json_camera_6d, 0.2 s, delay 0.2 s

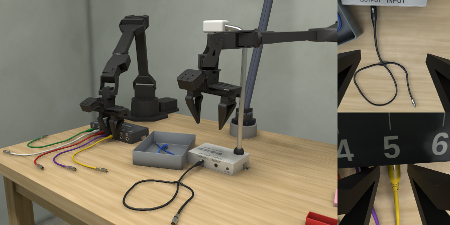R -204 79 1141, -2 98 21, 78 15 -61, 28. L 101 25 825, -4 96 28, 76 21 -62, 66. Camera 378, 0 -97 -24
{"right": {"position": [-0.204, 0.079, 1.141], "rotation": [0.629, -0.152, 0.762, 0.777, 0.148, -0.612], "gripper": 0.028}, "left": {"position": [0.101, 0.025, 0.825], "rotation": [0.653, -0.188, 0.734, 0.756, 0.209, -0.620], "gripper": 0.066}}

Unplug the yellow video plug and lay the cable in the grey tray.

{"right": {"position": [-0.204, 0.079, 1.141], "rotation": [0.630, -0.151, 0.762, 0.776, 0.147, -0.613], "gripper": 0.006}, "left": {"position": [0.101, 0.025, 0.825], "rotation": [0.654, -0.189, 0.732, 0.755, 0.208, -0.621], "gripper": 0.066}}
